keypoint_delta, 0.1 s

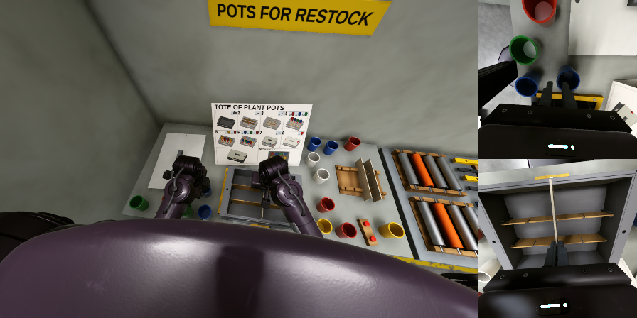R 100 638 231, 1 100 7, -99 0 14, 2. L -151 655 233, 0 100 0, 14 0 99, 18. Base. Camera 753, 0 86 50, 100 0 0

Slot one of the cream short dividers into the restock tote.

R501514509493501488502501487 L500500500500500500500500500 B500500500
